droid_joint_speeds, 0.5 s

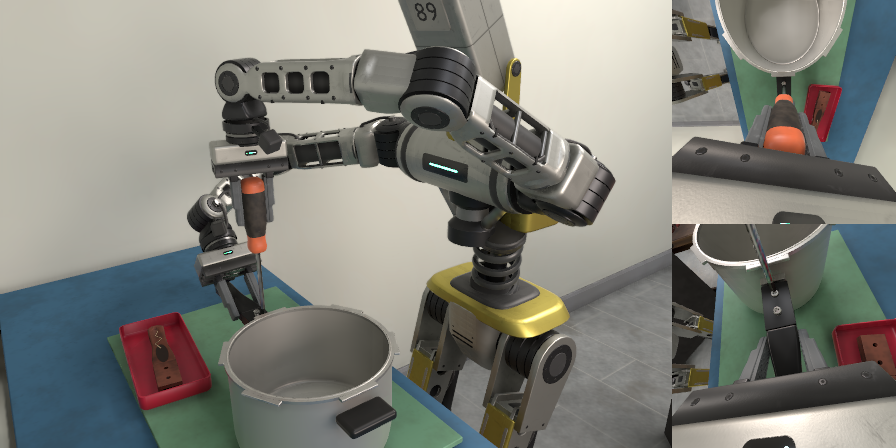R joints 78 53 -90 93 -53 55 -69, 461 -124 122, -3 74 -67, 100 3 -1, 40. L joints 126 -4 -112 62 -47 89 135, 459 -52 322, 0 0 -100, 97 -22 0, 35. Torso joints 456. Base. Camera 766 728 611, -47 -81 -35, -86 52 -3

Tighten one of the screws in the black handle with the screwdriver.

[0.00, 0.00, 0.00, 0.00, 0.00, 0.00, 0.00, 0.73, -0.03, 0.01, 0.00, 0.03, -0.02, -0.03, 0.10, 0.77, 0.000, 0.000, 0.000, 0.000]
